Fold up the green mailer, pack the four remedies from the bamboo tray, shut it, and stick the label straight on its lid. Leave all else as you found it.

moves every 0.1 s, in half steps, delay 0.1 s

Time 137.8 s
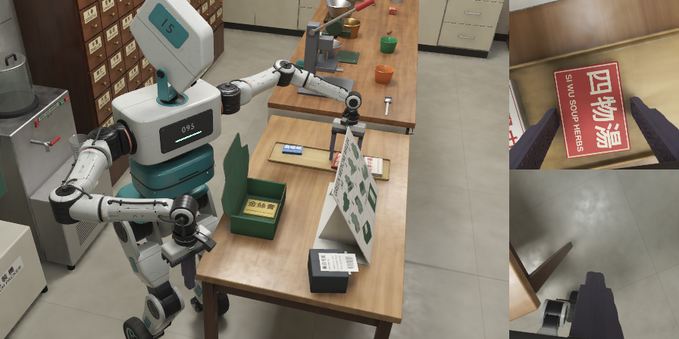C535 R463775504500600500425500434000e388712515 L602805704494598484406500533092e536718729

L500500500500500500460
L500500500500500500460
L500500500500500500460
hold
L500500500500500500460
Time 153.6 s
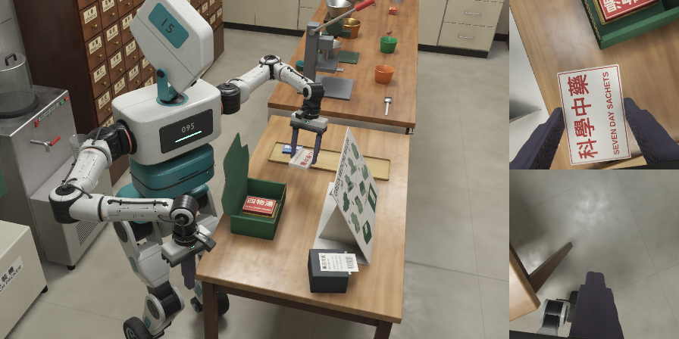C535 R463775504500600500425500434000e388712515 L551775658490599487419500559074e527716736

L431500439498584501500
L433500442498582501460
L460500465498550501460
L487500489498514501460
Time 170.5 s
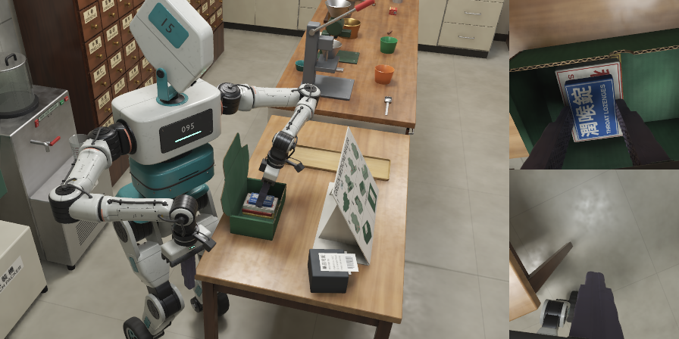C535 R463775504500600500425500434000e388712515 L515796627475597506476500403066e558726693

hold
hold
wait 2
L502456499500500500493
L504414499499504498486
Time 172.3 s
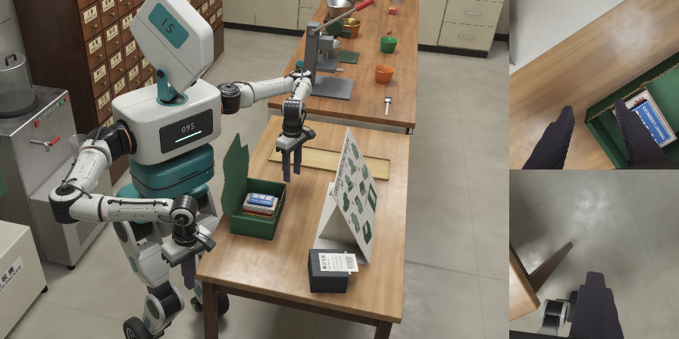C535 R463775504500600500425500434000e388712515 L542774633506600496437500422052e552717709

B500500510
B500500526
R503500500 L501500502 B501500543
R504500502 B501500555
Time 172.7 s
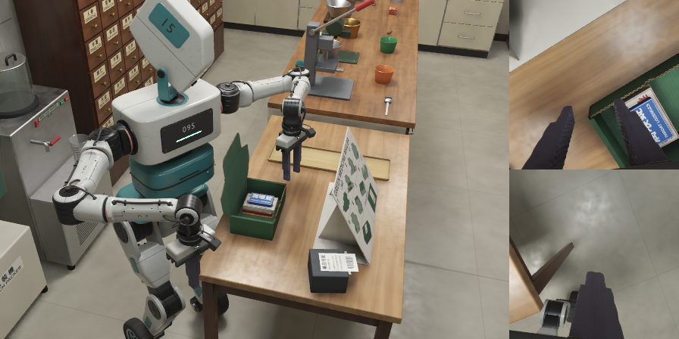C535 R470775506500600500429500430000e398712512 L542774639506600496442500419052e547717717

L501500502 B501500560
B501500559
L498500501 B501500552
B500500539
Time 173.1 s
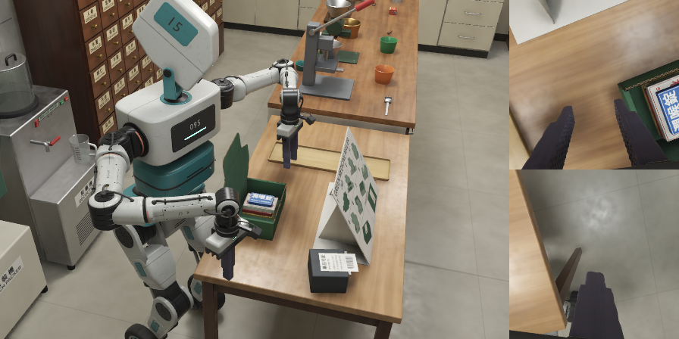C535 R492775514500600500441500419000e417712509 L542774657506600497455500411052e535717733

B500500522
L499500498 B497500510
R498500497 L500500497 B488500515
R497498500 B474499531
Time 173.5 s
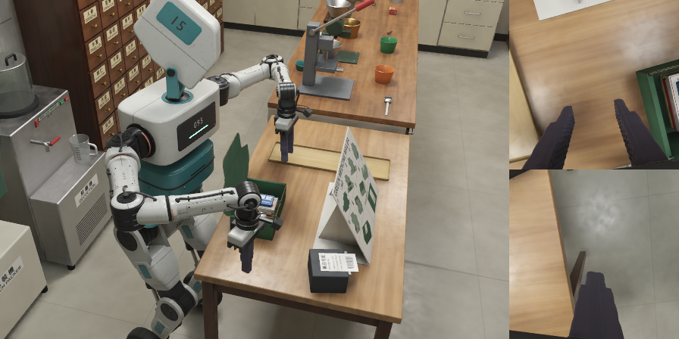C535 R502775520500600500448500415000e428712508 L540774666507600497463500407052e527717742

R499496506 B461498548
L496498505 B451498559
B447498563
B449497562
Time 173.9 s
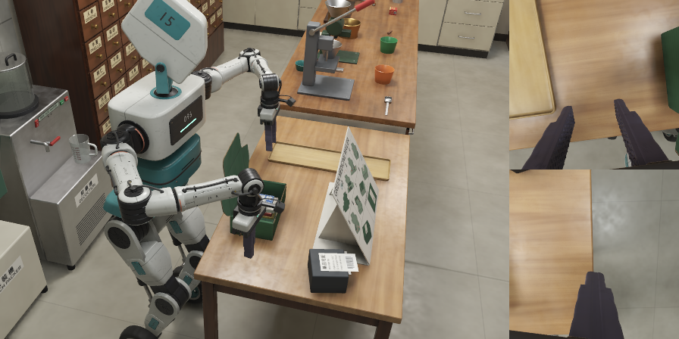C535 R504775542500600500462500407000e433712520 L518774692507600499478500402052e487717768

R500500500 B455497556
B464498545
R500502497 B477499529
L503502498 B491500512
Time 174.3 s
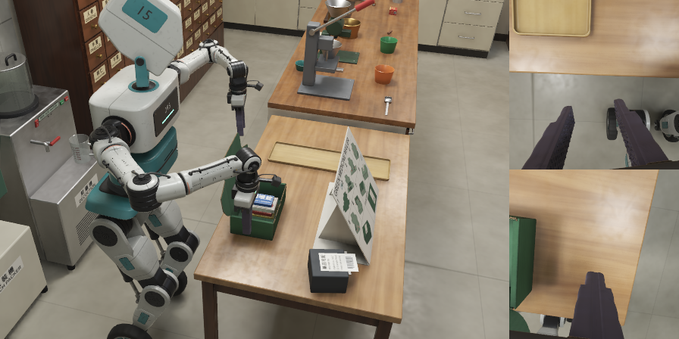C535 R501775564500600500477500403000e435712529 L492774714507600499494500400052e454717782

R502504496
hold
L500500500
hold
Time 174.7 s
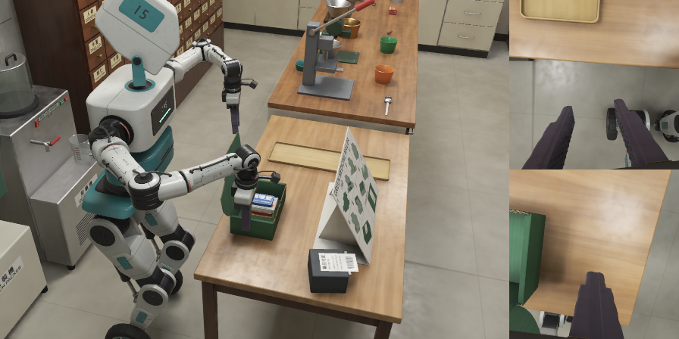C535 R502775564500600500478500402000e435712529 L491774715507600500495500400052e454717782

hold
hold
R490496507518524511511 L507504472479526485500
R480490517537550523521 L513506443458552469500
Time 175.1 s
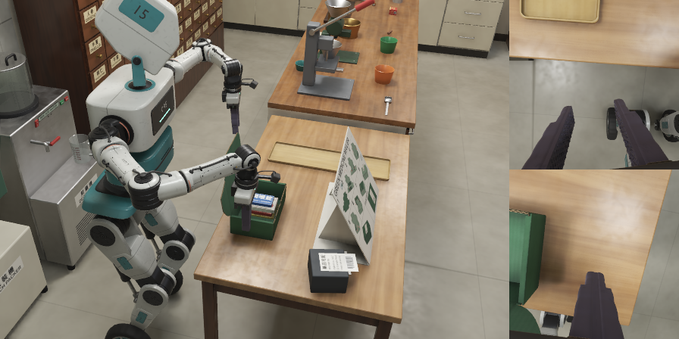C535 R501775565497600506471504404000e435712529 L492774712511599493487494401052e451717784

R477488519542558527500 L512504432450560462500
R477490519541558525532 L511502430448560463500
R480490517538554524500 L508498437452558465500
R482490516537550523511e471516484 L507494442455552466500
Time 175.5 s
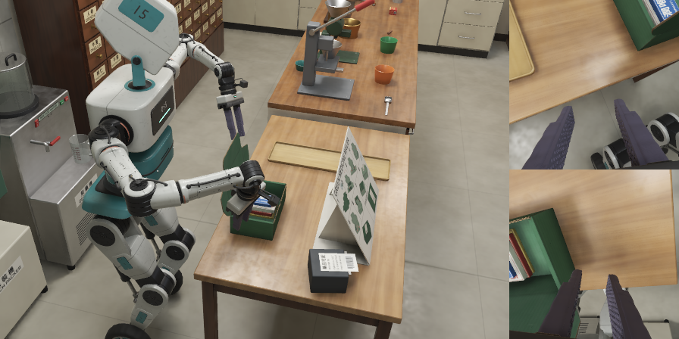C535 R496772569488591539431521431032e431717527 L494775698522584450441471425052e431714789

R482492516534546520500e464514482 L504492445458548469500
R483492515531542519500e460516482 L502490452462544471500
R485492513531542519500e458514483 L500488453463542473500e516520501
R485492513531542519500 L499488454463544473500e533526498
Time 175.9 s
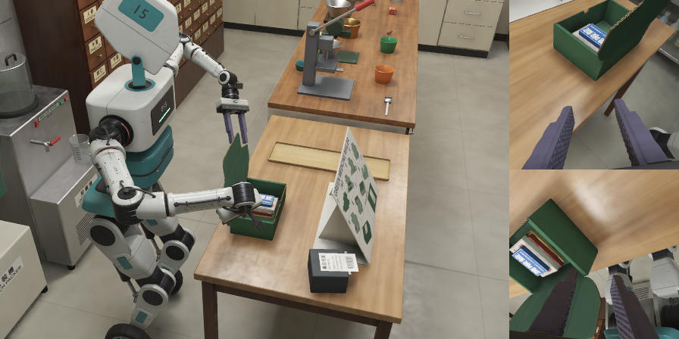C535 R492770572493576564409522465043e422720523 L494773686515560421414469460052e430715789

R483492515530542518500 L496486454464544472500
R485492513527538517503 L495486456466540473500
R489494508519524513500 L496488471477526482500
R495498504509512506500 L498494484489514491500
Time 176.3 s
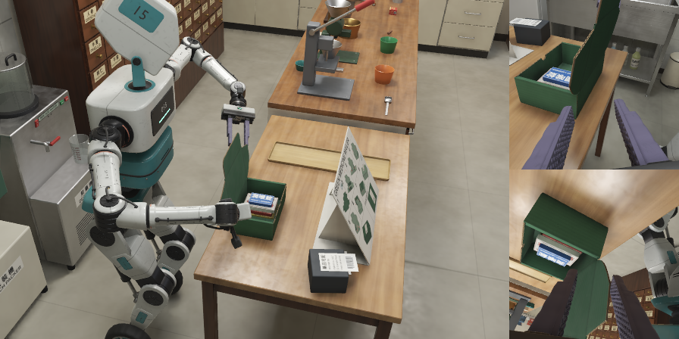C535 R489769575504562578401514494046e411723519 L493770677499538408402480492052e441719787

R498498504507508502500 L499496491494508495500
R497498502505506504500 L497498492494506495500
R497500502505506504500 L499498491494508495500
R497500502505508504500 L500498493494508495500
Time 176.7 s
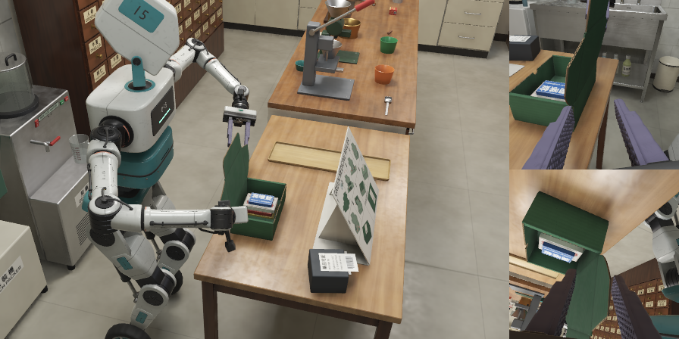C535 R488768576507559580401511501046e409723519 L493770675495533406401484500052e445719786

R497498502505508504500 L500496493494508495500
R497498502507508502500 L499498491495508496500
R497500502505506504500 L500498490495506496500
R497500502505506504500 L499496491494506495500e512510493
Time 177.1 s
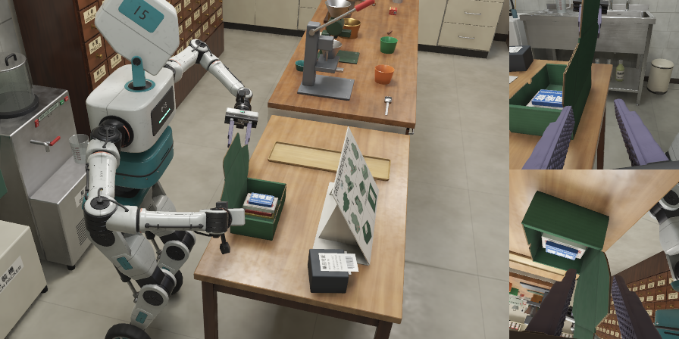C535 R488768576510556582401509507046e406723518 L493769673490529405401487506052e448720785

R497498502504508502500 L500496493494508495500
R497498502504508502500 L498498494494508495500e510518493
R498498501505508504500 L499498491494508495500e507526492
R498500501507508502500 L499500491495508496500
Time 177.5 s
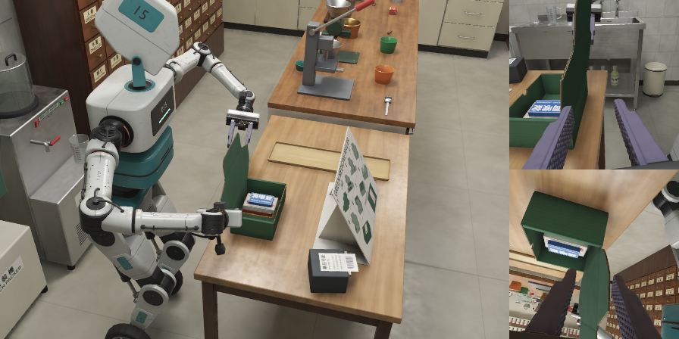C535 R487768577514553583401506513046e403723518 L492769672486525404401492513052e450724783

R497498502507506502500 L499498491492506496500
R492496506506508505500 L497492480491508494500
R485492513510514507500 L493486456489514491500e530534480
R485492513509514506500 L494484455490514493500e531538478
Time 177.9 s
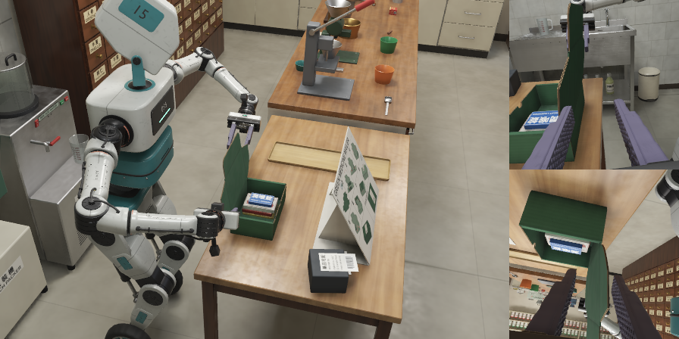C535 R485767578519548585402501521046e398723517 L492767666479519404402498521052e455730781

R492496506 L498492477495506496500e515516489
Le503502498
hold
R500500500
